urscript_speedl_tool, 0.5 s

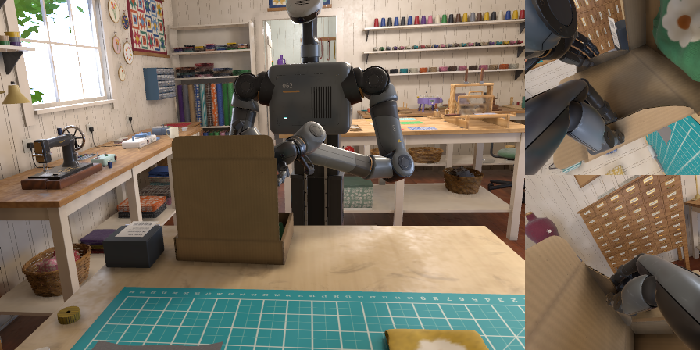R -198 263 1009, -27 47 -84, -95 1 31, 2, tips 18 51 120, 26 71 125, 6 69 124, -15 71 121. L 7 262 975, -9 34 -94, 99 0 -10, 0, tips 17 -28 124, 23 -45 123, 6 -44 123, -13 -47 120. Base. Camera 470, -1 24 97, 100 4 0

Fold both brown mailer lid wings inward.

speedl(in_tool([0.004, -0.006, 0.007, -0.02, 0.00, 0.00]), a=5) # right
rq_move(255) # right
set_thumb([0.000, 0.000, 0.000]) # right
set_index([0.000, 0.000, 0.000]) # right
set_middle([0.000, 0.000, 0.000]) # right
set_ring([0.000, -0.004, 0.000]) # right
speedl(in_tool([0.000, -0.005, -0.001, 0.02, 0.00, 0.00]), a=5) # left
rq_move(255) # left
set_thumb([0.000, 0.000, 0.000]) # left
set_index([0.000, -0.003, 0.001]) # left
set_middle([0.000, 0.000, 0.000]) # left
set_ring([0.000, 0.000, 0.000]) # left
set_base([0.000, 0.000, 0.000])
